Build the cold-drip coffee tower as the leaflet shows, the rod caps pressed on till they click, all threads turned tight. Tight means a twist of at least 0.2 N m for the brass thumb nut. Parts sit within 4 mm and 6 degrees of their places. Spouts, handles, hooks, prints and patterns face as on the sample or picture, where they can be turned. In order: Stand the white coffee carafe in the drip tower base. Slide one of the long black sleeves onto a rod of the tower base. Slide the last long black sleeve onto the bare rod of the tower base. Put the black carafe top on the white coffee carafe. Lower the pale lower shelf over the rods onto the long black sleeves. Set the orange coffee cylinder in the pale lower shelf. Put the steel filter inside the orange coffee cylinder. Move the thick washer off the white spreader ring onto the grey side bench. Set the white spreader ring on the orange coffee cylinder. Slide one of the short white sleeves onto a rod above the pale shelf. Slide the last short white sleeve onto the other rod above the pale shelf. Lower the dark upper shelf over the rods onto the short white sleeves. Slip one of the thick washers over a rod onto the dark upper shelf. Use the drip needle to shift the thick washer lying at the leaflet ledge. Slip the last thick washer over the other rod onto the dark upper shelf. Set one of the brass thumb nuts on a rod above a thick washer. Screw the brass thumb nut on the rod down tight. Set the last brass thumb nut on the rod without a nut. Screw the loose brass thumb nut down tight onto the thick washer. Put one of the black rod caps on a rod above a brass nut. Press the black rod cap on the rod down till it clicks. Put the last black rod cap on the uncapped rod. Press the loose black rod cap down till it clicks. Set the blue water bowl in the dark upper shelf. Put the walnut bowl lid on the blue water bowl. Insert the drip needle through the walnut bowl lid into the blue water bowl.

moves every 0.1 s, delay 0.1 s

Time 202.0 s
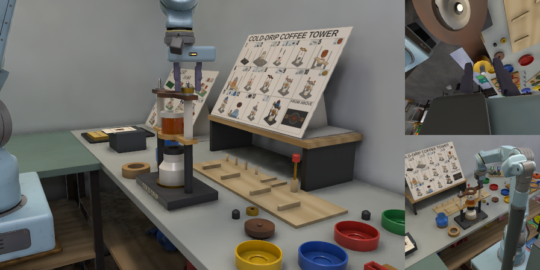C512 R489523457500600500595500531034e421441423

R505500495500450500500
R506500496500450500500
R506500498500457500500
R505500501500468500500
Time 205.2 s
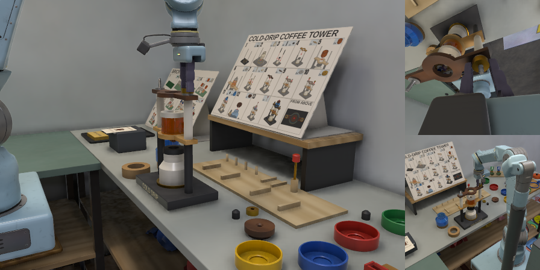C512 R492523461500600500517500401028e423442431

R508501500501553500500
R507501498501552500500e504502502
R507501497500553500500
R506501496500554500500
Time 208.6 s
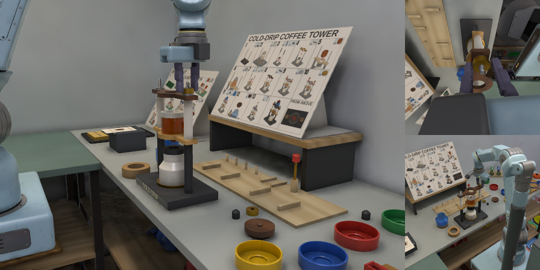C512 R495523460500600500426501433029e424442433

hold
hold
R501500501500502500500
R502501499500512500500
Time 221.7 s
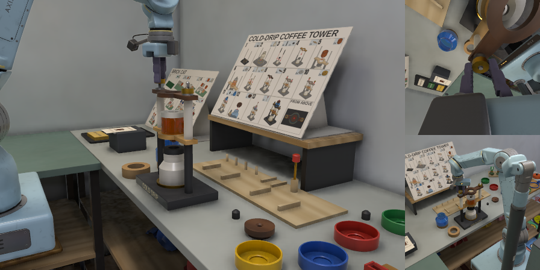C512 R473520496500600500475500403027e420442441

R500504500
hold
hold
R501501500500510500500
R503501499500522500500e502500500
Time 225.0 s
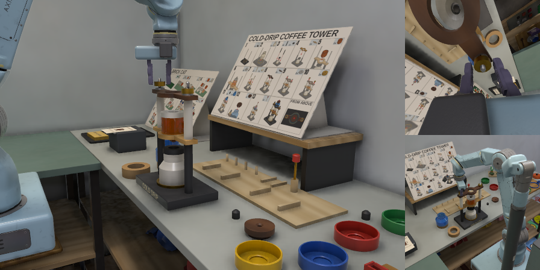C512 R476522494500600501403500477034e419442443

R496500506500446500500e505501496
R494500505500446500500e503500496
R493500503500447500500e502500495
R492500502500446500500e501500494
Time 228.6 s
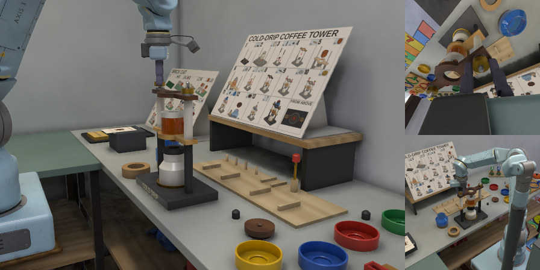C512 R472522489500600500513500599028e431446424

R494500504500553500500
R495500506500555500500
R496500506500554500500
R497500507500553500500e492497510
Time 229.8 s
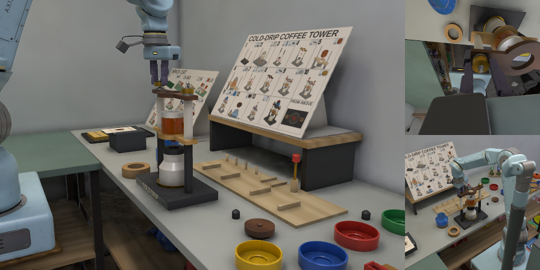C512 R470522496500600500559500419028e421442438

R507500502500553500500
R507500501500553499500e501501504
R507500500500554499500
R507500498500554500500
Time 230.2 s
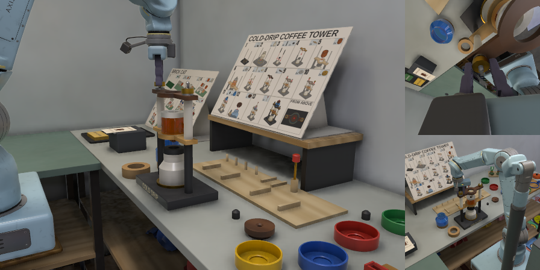C512 R473522496500600500484500401028e421442441

R506500497500552500500
R505500496500553500500
R504500495500553500500
R503500495500552500500
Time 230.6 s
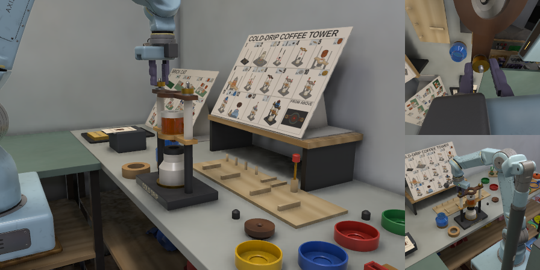C512 R475522495500600500424500435028e420442442

R502500494500553500500
R500500494500553500500
R499500494500552500500
R498500495500553500500
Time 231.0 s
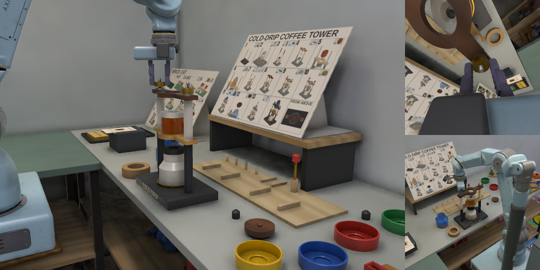C512 R476522493500600500402500518028e417441444

R497500496500547500500e495498498
R497500497500538500500
R497500498500526500500
R498500500500512500500
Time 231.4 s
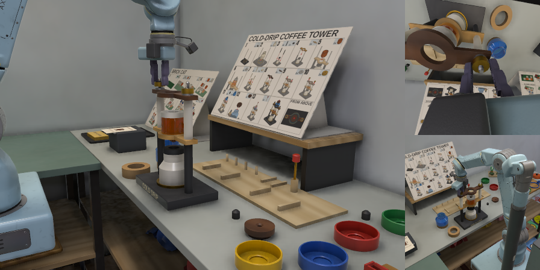C512 R475522491500600500431500573028e415441444

hold
hold
R500500501500499500510
R500500500500499500506
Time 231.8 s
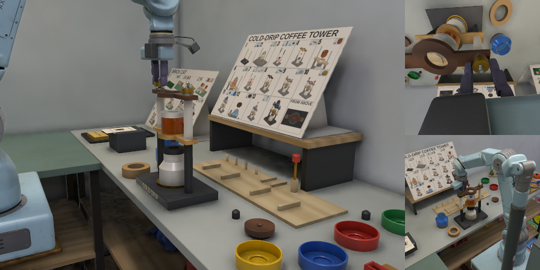C512 R475522490500600500437500577028e415441444

hold
R501499500500498500500
R502499500500488500500
R503500501500476500500
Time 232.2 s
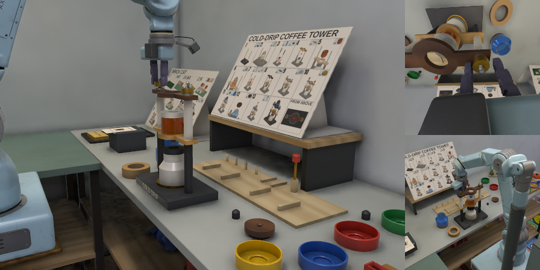C512 R475522490500600500436500577034e415441444

R504501504500463500500
R504500506500453500500
R503500507500450500500
R501500507500448500500
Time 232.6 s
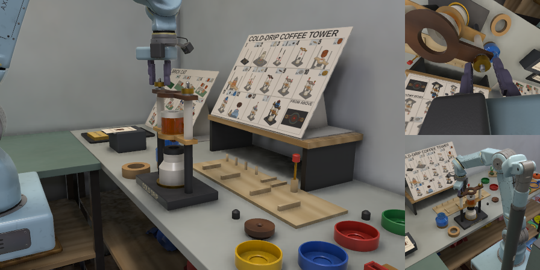C512 R476522492500600501403500526034e418441444

R499500507500447500500
R498500507500445500500
R497500507500446500500e507502495
R495500507500445500500e507502494
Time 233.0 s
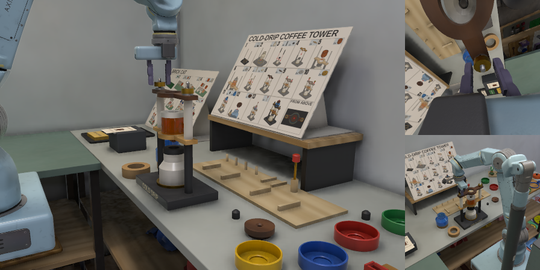C512 R476522495500600501409500458034e420442443

R494500505500445500500
R492500503500444500500
R492501502499445500500
R492500500500447500500
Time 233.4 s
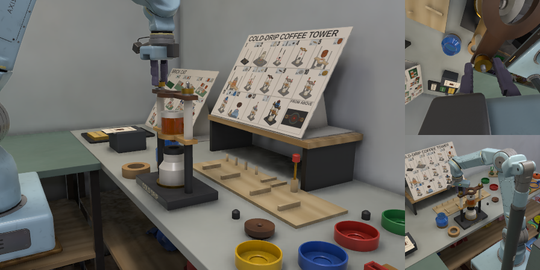C512 R473522497500600501479501402034e422442441

R493500499500447500500
R493500497500447500500
R494500497500449500500e501499491
R494500496500448500500e501499489
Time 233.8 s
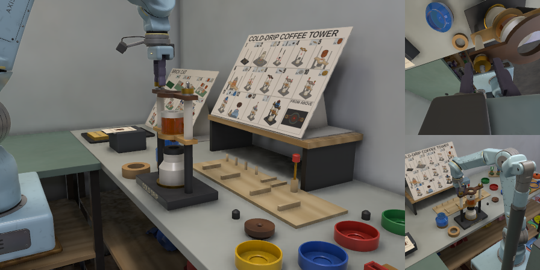C512 R470522497500600500555500416034e422442437

R496500494500447500500
R497500493500449500500
R498500493500448500500
R499500493500449500500
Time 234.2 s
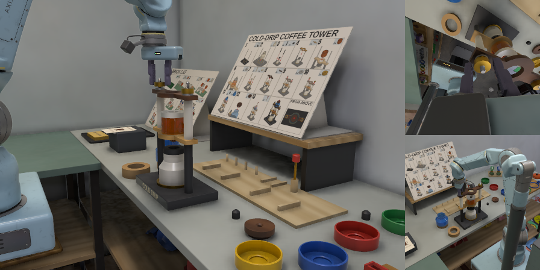C512 R468522494500600500596500470034e422442434

R501500493500448500500e505501487
R502500492500447500500e508503486
R504500493500448500500
R505500495500448500500
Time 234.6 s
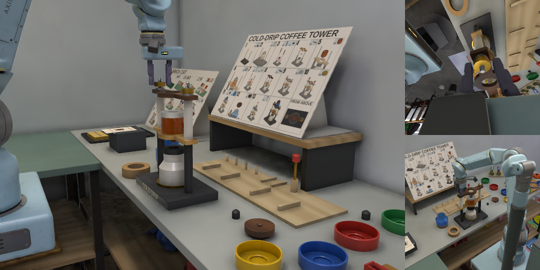C512 R469522491500600500584500555034e425443428

R506500495501448500500
R507500496500447500500
R507500498500448500500e521510486
R506500501500458500500
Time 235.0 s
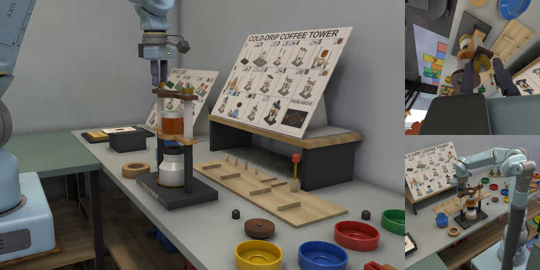C512 R471522489500600500529500596034e429445424

R504500502500470500500
R502500503500485500500
hold
hold
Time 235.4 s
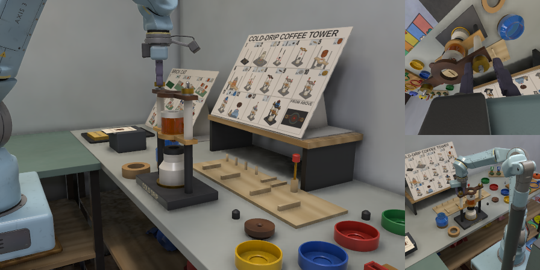C512 R473522489500600500484500599034e435448421

R500500501500500500485
hold
hold
hold
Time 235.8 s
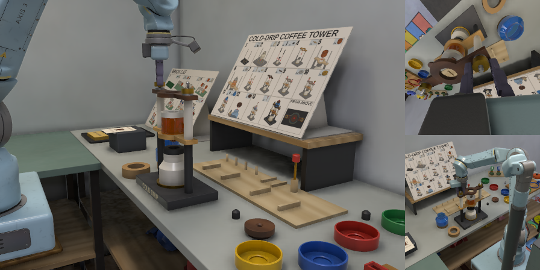C512 R473522490500600500482500598028e436448421

hold
R499501500500508500500
R498501500500519500500
R496501501500533500500
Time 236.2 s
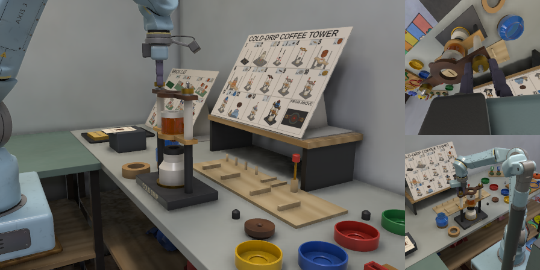C512 R473522490500600500491500600027e434447422

R494501502500546500500
R494501503500552500500
R494501504500554500500
R495501505500554500500e488495511
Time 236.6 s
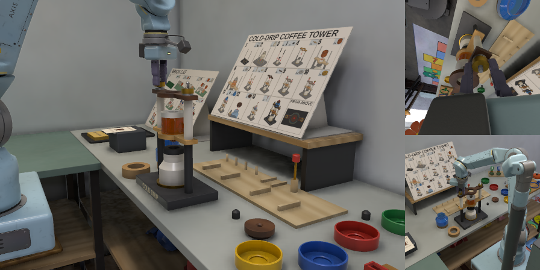C512 R471522490500600500548500588027e429444426

R496501506500553500500
R497501506500552500500
R499501507500551500500
R500501507500552500500
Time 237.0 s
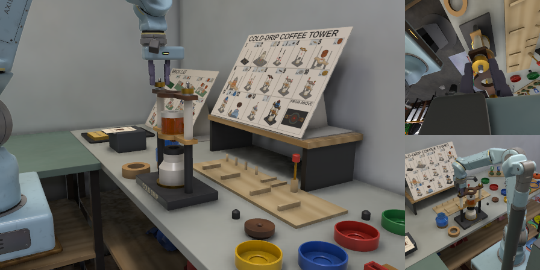C512 R469522492500600500598500518027e423442432

R501501507500553500500
R502501507500553500500
R503501506500551500500
R504501505500552500500e502501507
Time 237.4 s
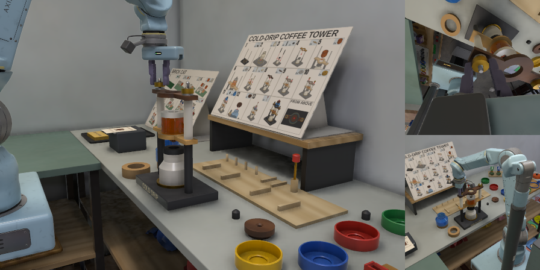C512 R469522495500600500582500443027e421442437

R505501505500552500500e503502506
R506501504500552500500
R506501502500552500500
R506501501500552500500
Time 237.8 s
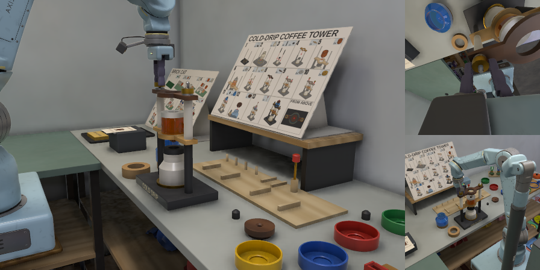C512 R471522496500600500528500404027e421442439

R506501500500553500500
R506501499500554500500
R506501497500555500500
R505501496500555500500
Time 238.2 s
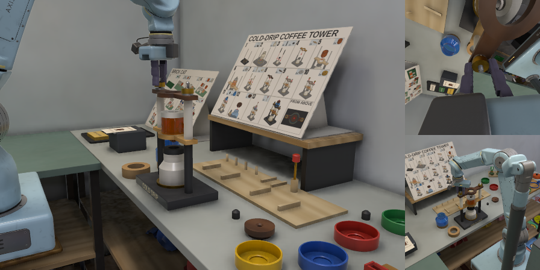C512 R474522496500600500451500413027e421442442

R504501495500555500500
R503501495500555500500e498499501
R501501494500554500500e497499500
R500501494500553500500e495498501
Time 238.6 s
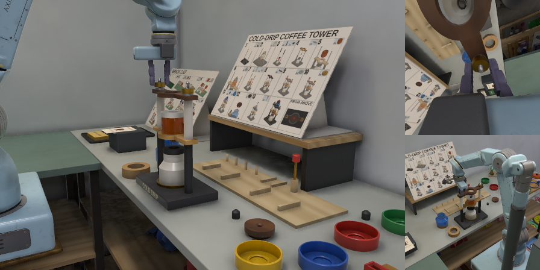C512 R476522494500600500401500487027e419442443

R499501495500552500500e494498502
R498501495500550500500e493498501
R497501496500543500500
R497501498500533500500
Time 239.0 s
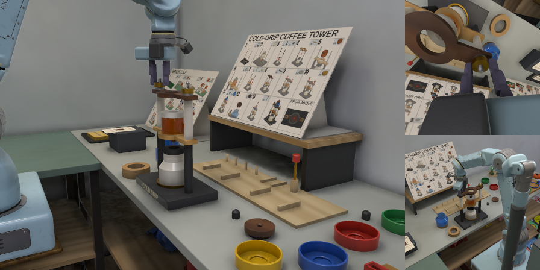C512 R475522491500600500415500553027e417441444

R498501499500519500500
R499501500500507500500
hold
R500501501500500500500
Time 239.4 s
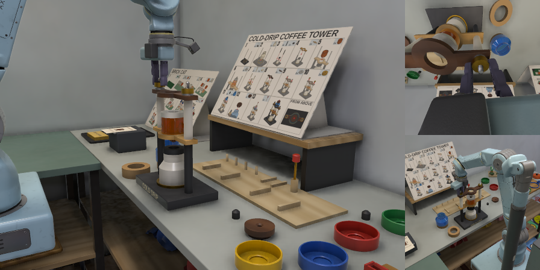C512 R474522490500600500436500577027e415441444

hold
R500501501500500500510
R500501501500499500507
hold
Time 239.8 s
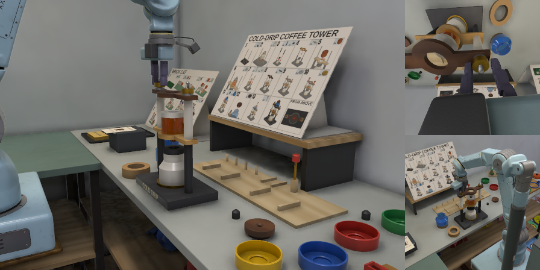C512 R475522490500600500437500578036e415441444

R500500501
hold
R500500500
R501500499
R502500500500491500500
R503500501500479500500
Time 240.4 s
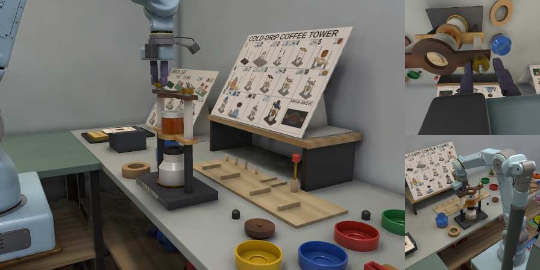C512 R475522490500600500432500574034e415441444

R504500503500465500500
R504500506500454500500
R503500507500449500500
R501500507500447500500
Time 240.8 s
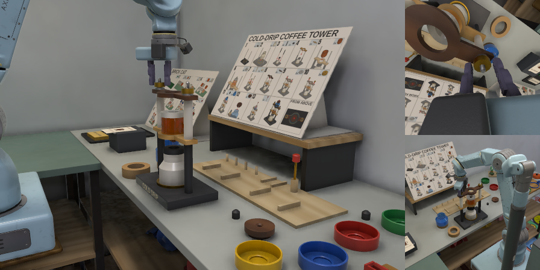C512 R476522492500600500402500520034e418441444

R500500507500447500500
R498500508500447500500e508502496
R497500507500445500500
R495500506500446500500
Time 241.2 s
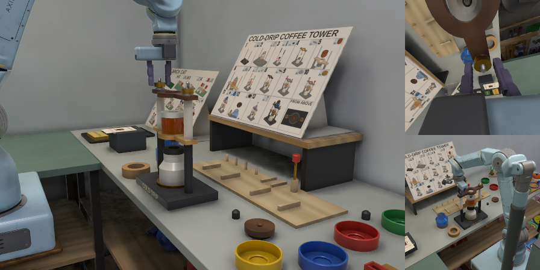C512 R476522495500600501417501444034e421442443

R494500506500445500500
R493501504500446500500
R493501501500446500500
R493500500500447500500
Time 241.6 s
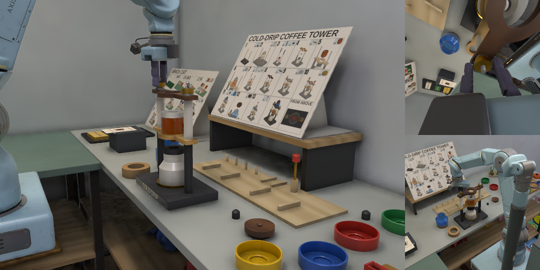C512 R473522497500600501485501401034e422442441

R493499500500447500500
R493500498500448500500e502500491
R493500497500449500500e502500490
R494500495500448500500e500499491
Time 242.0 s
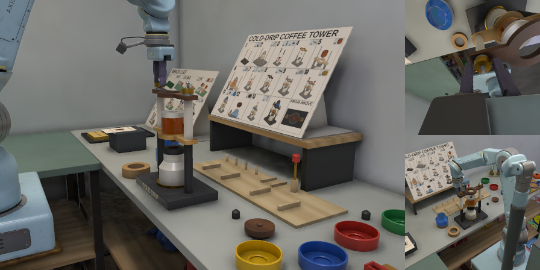C512 R470522496500600501559501419034e422442437

R495500495500447499500e499499491
R496500493500447499500e500499490
R498500493500449500500
R499500493500448500500
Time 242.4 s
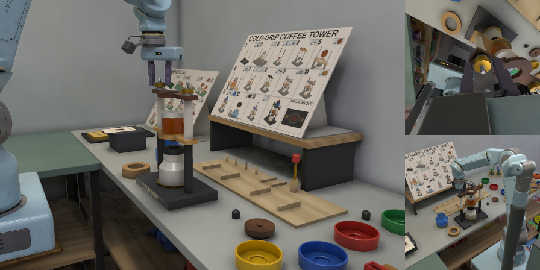C512 R468522494500600500597500476034e422442434

R501501492500447500500
R502500492500448500500
R504500493500448500500
R504500495500449500500e513505486
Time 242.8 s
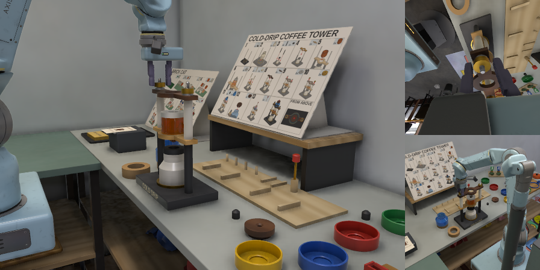C512 R469522491500600500586500551034e424442430

R506500495500447500500
R508500496500446500500
R507500498500448500500
R506500501500456500500
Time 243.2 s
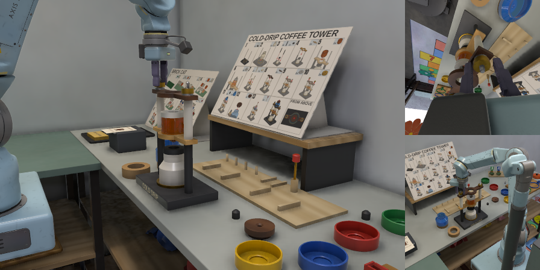C512 R472522489500600500514500599034e432446423

R504500502500467500500
R502500503500482500500
R501500501500494500500
hold
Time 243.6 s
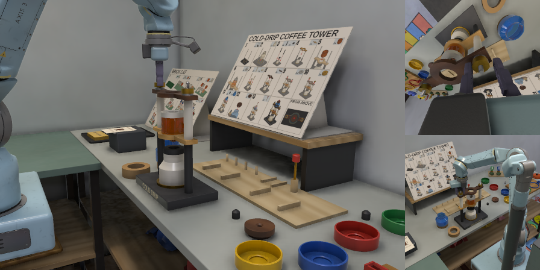C512 R473522490500600500483500598034e435448421

hold
R500500501500501500485
hold
hold
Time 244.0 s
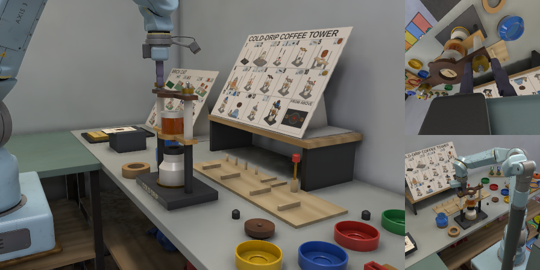C512 R473522490500600500483500598027e435448422

hold
hold
hold
R499500500500503500490
R498500500500514500500
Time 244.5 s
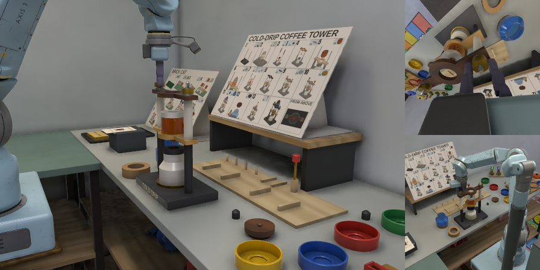C512 R473522490500600500483500599026e435448422

R496501500500527500500
R494501501500541500500e488494507
R494501502500550500500
R494501503500554500500
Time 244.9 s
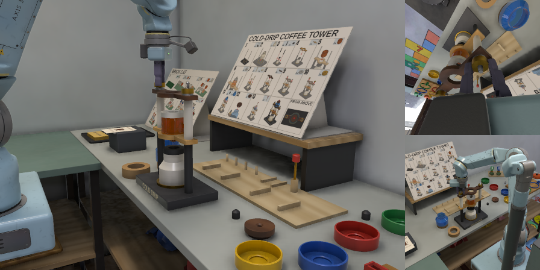C512 R471522490500600500530500595026e430445425

R494501505500554500500
R495501506500553500500
R496501507500553500500
R498501507500551500500
